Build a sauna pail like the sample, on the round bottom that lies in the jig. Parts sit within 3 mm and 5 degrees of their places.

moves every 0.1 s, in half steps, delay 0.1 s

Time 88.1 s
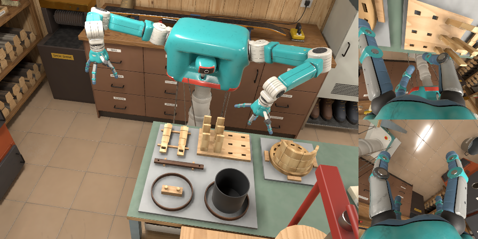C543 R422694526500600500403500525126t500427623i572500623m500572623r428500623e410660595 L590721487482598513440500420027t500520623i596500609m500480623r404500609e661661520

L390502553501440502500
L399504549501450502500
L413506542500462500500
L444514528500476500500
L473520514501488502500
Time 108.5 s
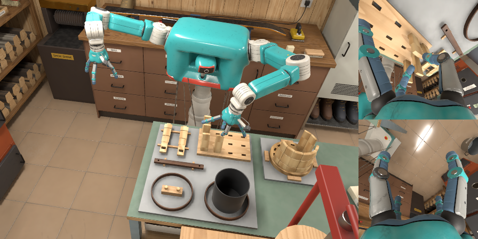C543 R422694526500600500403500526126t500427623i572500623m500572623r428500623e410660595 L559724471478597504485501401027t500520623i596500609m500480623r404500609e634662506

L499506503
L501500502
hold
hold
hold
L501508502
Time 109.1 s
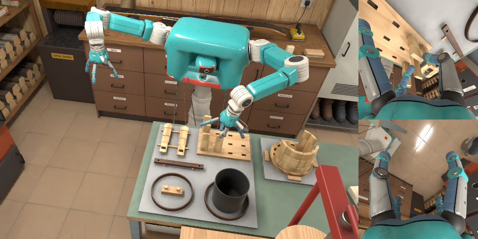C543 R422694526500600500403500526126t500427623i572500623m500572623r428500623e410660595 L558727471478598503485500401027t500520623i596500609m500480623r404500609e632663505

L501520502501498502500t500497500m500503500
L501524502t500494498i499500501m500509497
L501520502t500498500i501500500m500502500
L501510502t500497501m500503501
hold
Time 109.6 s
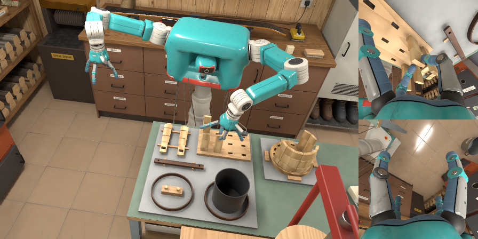C543 R422694526500600500403500525126t500427623i572500623m500572623r428500623e410660595 L558732471477597504486501401018t500516622i596500609m500485622r404500609e632666505

Lt500496501m500504501
Lt500495500m500505500
Lt500495498i499500501m500507497
Lt500486492i496500503m500520488r502500502
Lt500497499i499500500m500505498r500500499
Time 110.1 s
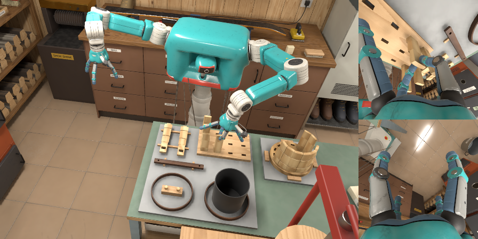C543 R422694526500600500403500525126t500427623i572500623m500572623r428500623e410660595 L558732471477597504486500401010t500512623i596500608m500489623r404500609e632666505

Lt500492496i497500502m500512494r501500501
Lt500485491i496500503m500521487r503500503
L501494502t500479485m500529478r505500504
L501484502t500475481i495500504m500533471r506500505
L501472502t500475481i494500504m500533470r505500504
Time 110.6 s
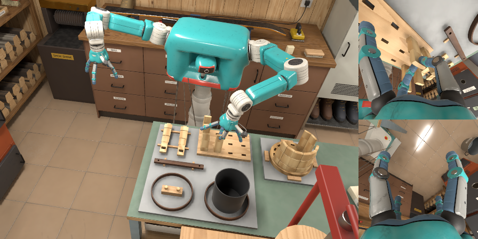C543 R422694526500600500403500525126t500427623i572500623m500572623r428500623e410660595 L558732471477597504486500401006t500510622i591500612m500491622r408500612e632666505

L508458503i494500504r505500503
L522452507500502500500i494500504
L559464514500504500500i494500503r503500502
L597480519498506501500i494500503r505500503e584484534
L620490523499508498500i495500503e597488547
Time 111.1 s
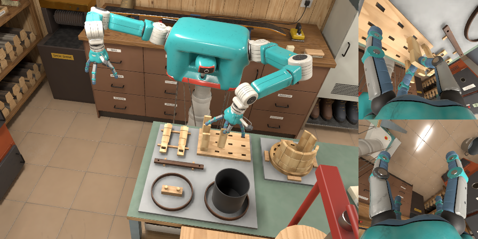C543 R422694526500600500403500526126t500427623i572500623m500572623r428500623e410660595 L564723472477597504485500401005t500509622i583500618m500491622r415500617e638662508

L623490524499508498500e597496553
L623492524500508500500i497500502r502500501e593500559
L623490524500510500500i496500502r502500501
L623490526502510499500
L621490525501510497500
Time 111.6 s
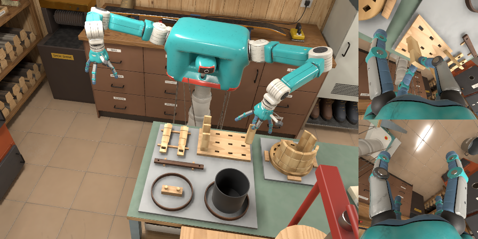C543 R422694526500600500403500525126t500427623i572500623m500572623r428500623e410660595 L597721478478597504477499403005t500509622i577500621m500491622r420500620e664660523

L621490525501508497500
L623490524500508500500
L620490523500508500500
L612492519499506498500
L593498509501504497500
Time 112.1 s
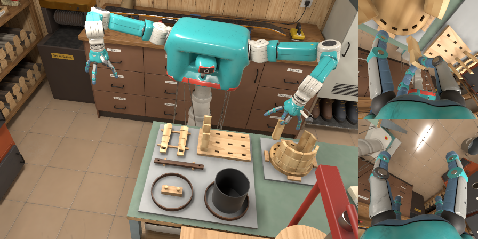C543 R422694526500600500403500525126t500427623i572500623m500572623r428500623e410660595 L630719484478597507470500405005t500509622i575500622m500491622r421500621e681662543

L575506499502504499500
L555510492
L541508489
L521504494
L506500500
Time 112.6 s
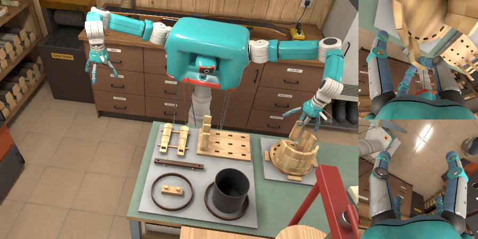C543 R422694526500600500403500525126t500427623i572500623m500572623r428500623e410660595 L649721484478597508467500406005t500509622i575500622m500491622r421500621e684664549

L500498500
L500498500
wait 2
L501500502
L502504499
L504506499
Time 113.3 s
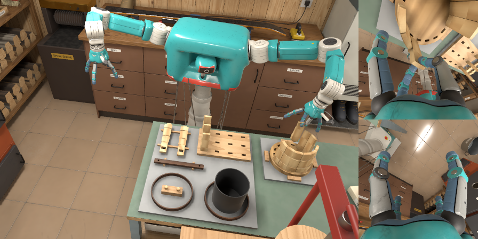C543 R422694526500600500403500526126t500427623i572500623m500572623r428500623e410660595 L650722484479597508467500406005t500509622i575500622m500491622r421500621e684664549

L502508499
L503508501
L503508501
L502508499
L502510499
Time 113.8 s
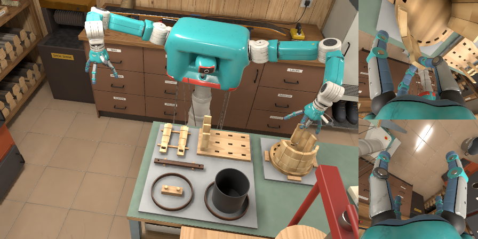C543 R422694526500600500403500526126t500427623i572500623m500572623r428500623e410660595 L651724483479597508467500406005t500509622i575500622m500491622r421500621e684664548

L502510499
L501508502
L501508502
L501508502
L501508502
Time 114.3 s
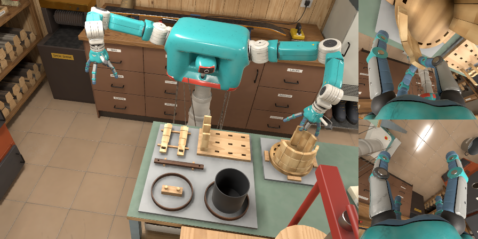C543 R422694526500600500403500526126t500427623i572500623m500572623r428500623e410660595 L651728483479597508467500406005t500509622i575500622m500491622r421500621e684665548

L501508502
L500508500
L500508500
L501506502
L501502502
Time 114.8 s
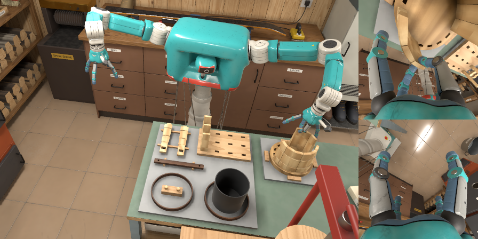C543 R422694526500600500403500525126t500427623i572500623m500572623r428500623e410660595 L651730483479597508467500406005t500509622i575500622m500491622r421500621e684665547

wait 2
Lt500485491m500521486r501500500
Lt500499499m500502499r501500500
Lt500501500m500499500r499500500
Lt500502500m500498500r499500500
Lt500502500m500498500
hold
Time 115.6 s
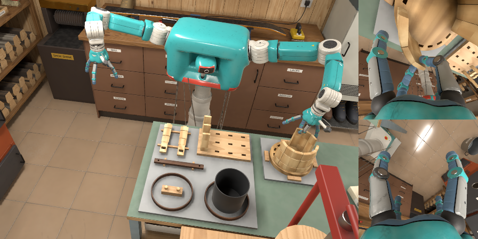C543 R422694526500600500403500525126t500427623i572500623m500572623r428500623e410660595 L651731483479597508467500406010t500512622i575500622m500488622r420500621e684665547

hold
Li505500498m500499500r496500498
L501490502t500506500i512500494m500493500r491500494
L501476502t500507501i514500492
L496454501i513500491m500494501r493500495
L488434502i510500492r491500493
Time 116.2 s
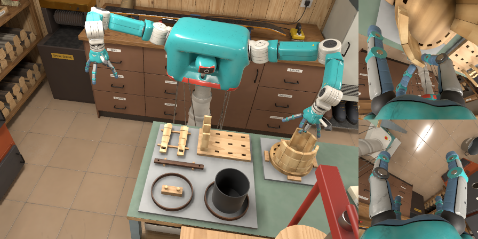C543 R422694526500600500403500526126t500427623i572500623m500572623r428500623e410660595 L651728483479597508467500406023t500518623i587500616m500482622r413500616e684665547

L464436507500498500500r492500494
L423466517500496500500r494500495
L390492520500494500500i502500498e486488480
L380502522500494500500
L380502522498494501500i501500499r498500498
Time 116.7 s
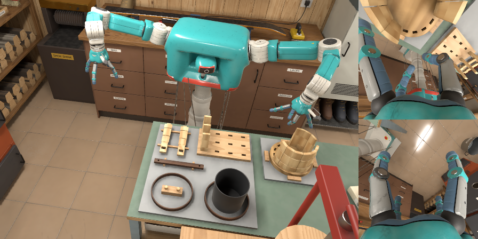C543 R422694526500600500403500525126t500427623i572500623m500572623r428500623e410660595 L632718486479597507470500405026t500520623i595500609m500480623r405500610e682662546

L381504524499494503500
L381504524501492502500
L380504522500492500500e452486441
L380504522500492500500e442484438
L381504524501492502500e433486438
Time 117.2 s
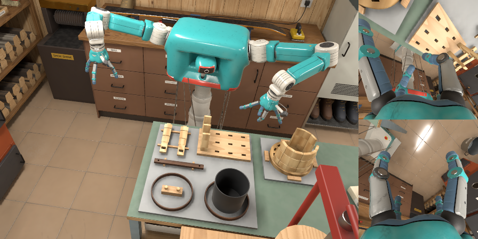C543 R422694526500600500403500525126t500427623i572500623m500572623r428500623e410660595 L600720492479598505476500403026t500520623i596500609m500480623r406500610e673660532

L381504524501492502500
L381502524499494503500
L382502521499494503500
L381502524501494502500
L387504524500494500500e399488459
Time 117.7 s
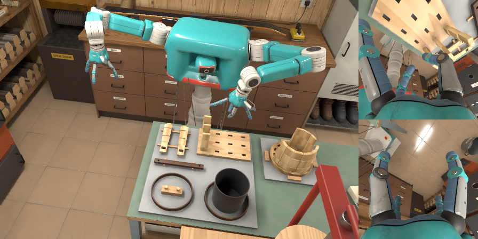C543 R422694526500600500403500526126t500427623i572500623m500572623r428500623e410660595 L567722498478597504483500402026t500520623i596500609m500480623r406500610e651657515

L401504521e406488472
L425508516500496500500
L459518509501498502500
L484520504
hold
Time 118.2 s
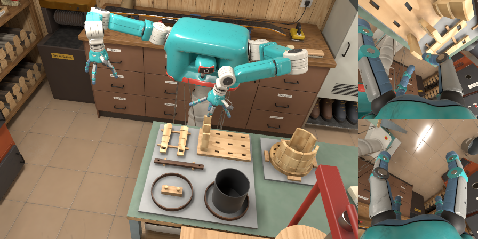C543 R422694526500600500403500526126t500427623i572500623m500572623r428500623e410660595 L547726502478598503486500401026t500520623i596500609m500480623r406500610e629656507

L501502502
hold
L501498502
hold
hold
L501508502
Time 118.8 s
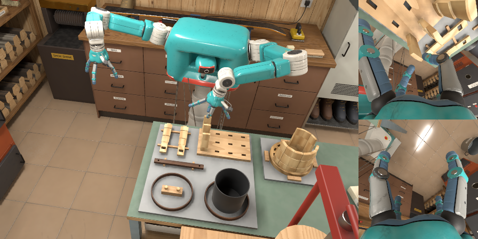C543 R422694526500600500403500525126t500427623i572500623m500572623r428500623e410660595 L547727502478597503486500401026t500520623i596500609m500480623r406500610e629657507

L503520503t500497500m500503500r498500498
L503524503t500494498i499500501m500508497r499500499
L501520502t500497500i501500500m500503500r498500498
L501510502t500496500m500504500
Lt500497501
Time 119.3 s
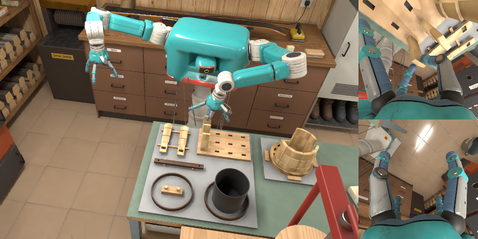C543 R422694526500600500403500525126t500427623i572500623m500572623r428500623e410660595 L547732502478597503486500401017t500516622i596500609m500485622r406500611e629659506

Lt500496500m500504500
Lt500496500m500504500
Lt500492496i500500499m500512494r499500499
Lt500483490i498500502m500523485r501500501
Lt500481487i495500504m500527480r504500503
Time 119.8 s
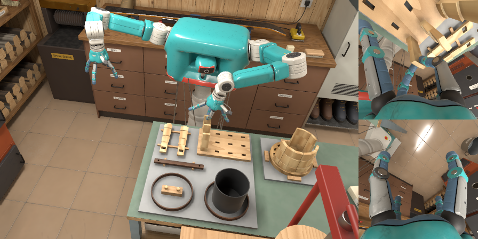C543 R422694526500600500403500525126t500427623i572500623m500572623r428500623e410660595 L547732502478597503486500401007t500510623i594500611m500489622r407500611e629659506

Lt500479485i495500504m500529477r505500504
L500484500t500477482i494500504m500532472r505500504
L501470502t500477482i495500504r506500504
L509458501t500477482i495500504m500533471r504500503
L525454497500498500500i495500503
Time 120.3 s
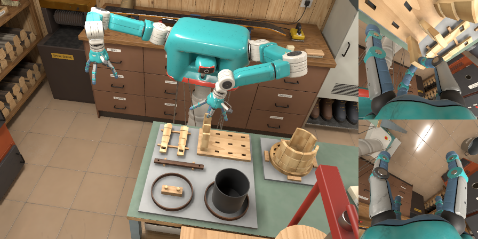C543 R422694526500600500403500525126t500427623i572500623m500572623r428500623e410660595 L547728502478597503486500401005t500509621i587500616m500490622r414500617e629658506

L563466487500496500500i499500501r502500501
L602482481500494500500
L622490477499490498500
L626492476499488498500i502500499r503500501e603502553
L626492476500488500500e598504561
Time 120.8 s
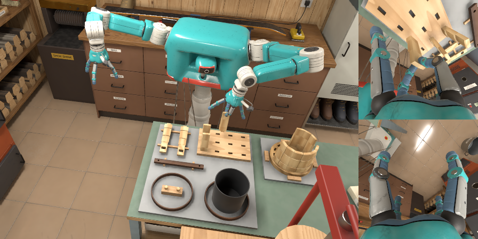C543 R422694526500600500403500525126t500427623i572500623m500572623r428500623e410660595 L570722497478597501492500400005t500509621i584500618m500490622r417500618e648656514

L624490476500488500500r504500502e591508566
L626490476499488498500r505500502
L624490476499488498500
L623490475501488497500
L623490475502490499500
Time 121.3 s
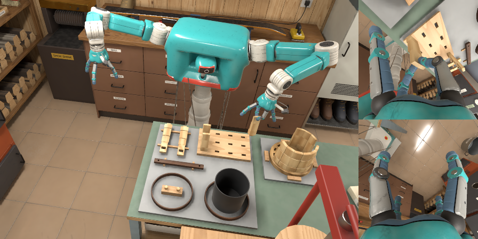C543 R422694526500600500403500526126t500427623i572500623m500572623r428500623e410660595 L604720490477597499504500400005t500509621i584500618m500490622r423500621e672659532

L622492477500490500500
L616494479499492498500
L598498486499494498500
L577504494
L558510501499498498500
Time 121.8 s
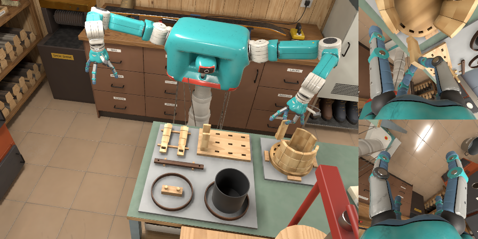C543 R422694526500600500403500525126t500427623i572500623m500572623r428500623e410660595 L634719484477597497511500401005t500509621i584500618m500490622r424500621e683662547

L542510503
L522504502
L507500502
hold
hold
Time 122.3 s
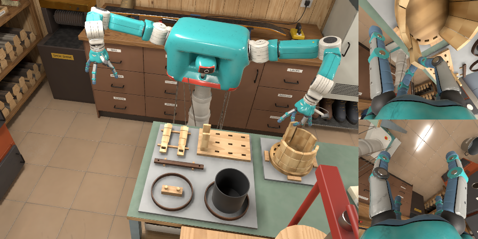C543 R422694526500600500403500525126t500427623i572500623m500572623r428500623e410660595 L641722484478597497511500401005t500509621i584500618m500490622r424500621e685663551

hold
L501498502
L503504501501500502500
L504508500
L506508500503502501500
L504508500
L502508499501500502500
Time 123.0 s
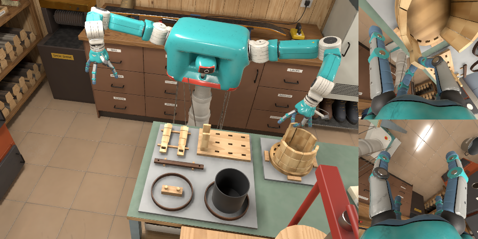C543 R422694526500600500403500525126t500427623i572500623m500572623r428500623e410660595 L642723484477597498511501401005t500509621i584500618m500490622r424500621e685663551

L502508499501500502500
L504508500
L503508503
L501508502
L501510502
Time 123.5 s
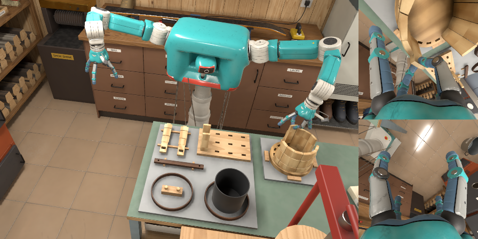C543 R422694526500600500403500525126t500427623i572500623m500572623r428500623e410660595 L643726484476597499511502401005t500509621i584500618m500490622r424500621e685664551

L500510500
L501508502
L501508502
L501508502
L500508500
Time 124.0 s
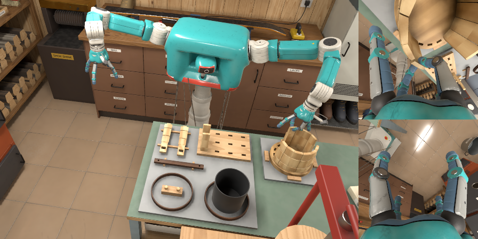C543 R422694526500600500403500526126t500427623i572500623m500572623r428500623e410660595 L643730484476597499511502401005t500509621i584500618m500490622r424500621e685664550

L500504500
hold
hold
L500498500
hold
hold
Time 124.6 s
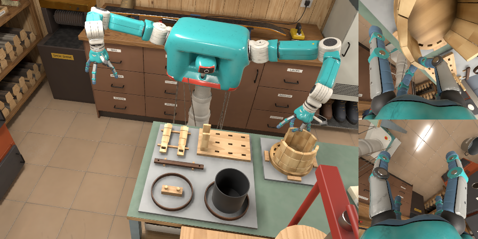C543 R422694526500600500403500525126t500427623i572500623m500572623r428500623e410660595 L643730484476597499510502401005t500508621i584500618m500490622r424500621e685664550

L501498502
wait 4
Lt500481487m500529477r501500501
Lt500492496m500513493r501500500
Lt500501500m500499500r500500499
Lt500502500m500498500r499500500
Lt500502499m500498499r499500500
hold
L500496500t500502500i501500499m500498500r499500499
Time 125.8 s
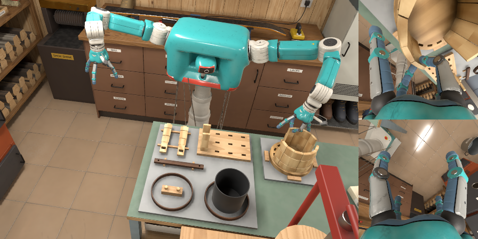C543 R422694526500600500403500525126t500427623i572500623m500572623r428500623e410660595 L643730484476597499511502401011t500512622i584500618m500488622r424500621e685664550

L501484502t500506501i506500496m500494501r491500495
L499468503t500507501i509500493m500494501r488500493
L491446504500502500500m500495501r485500491
L475430503t500503501i506500495m500497501r489500493
L435450503500504500500i504500496r493500495
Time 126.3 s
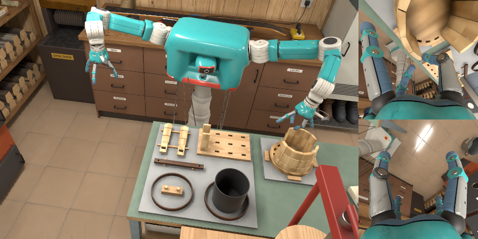C543 R422694526500600500403500526126t500427623i572500623m500572623r428500623e410660595 L641722484476597499510501400024t500519622i592500612m500482622r410500613e685664550

L394484504500508500500i503500497r496500497
L375502505498508501500m500499500r498500498
L372504506498508501500
L374504505500510500500e447488428
L374504505500510500500
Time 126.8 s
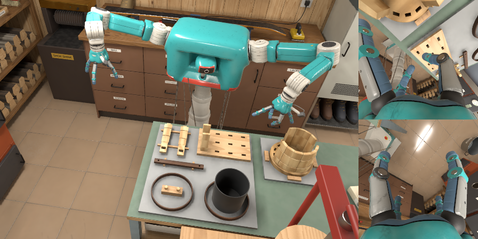C543 R422694526500600500403500525126t500427623i572500623m500572623r428500623e410660595 L612719485477597500503501400026t500520623i596500609m500480623r405500609e678662538

L374504505498510501500
L374506505498510501500
L375504505500510500500
L374504507501510502500e406496437
L374504507499510503500e400496446
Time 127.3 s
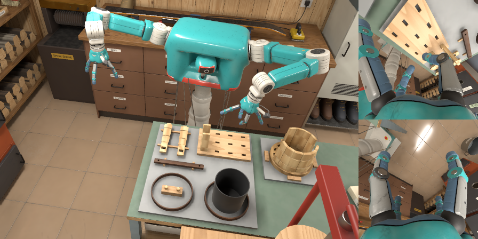C543 R422694526500600500403500525126t500427623i572500623m500572623r428500623e410660595 L577721486478597502493501400026t500520623i596500609m500480623r404500609e657660518

L376504506498508501500e394500453
L386504505498506501500e400504463
L401506505498504501500
L436514505
L469522503500502500500
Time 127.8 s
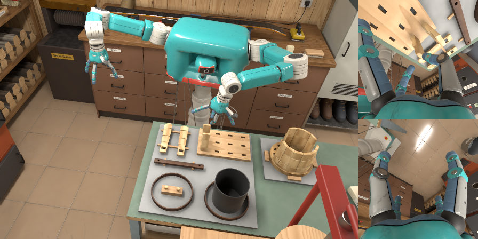C543 R422694526500600500403500526126t500427623i572500623m500572623r428500623e410660595 L547724488478598503487500401026t500520623i596500609m500480623r404500609e630661506

L492516501
hold
L501498502
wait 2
L501510502
L499522503t500497500m500503500
